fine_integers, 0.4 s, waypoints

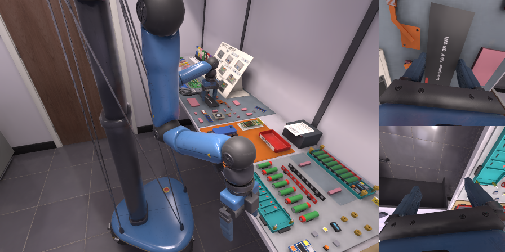R 240 -532 88, 12 -23 -97, 89 46 0, 94. L 401 291 25, 0 0 -100, -99 -12 0, 66. Base. Camera 33 -763 602, 18 79 -59, 98 -21 3
24043,-53162,8834,15218,24875,-1956,9400,40051,29090,2486,-23431,20842,10,6573,0,0,0

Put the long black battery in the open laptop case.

24048,-53163,8835,15218,24876,-1955,9400,39114,30889,4750,-23442,20831,-20,6300,8,-4,0
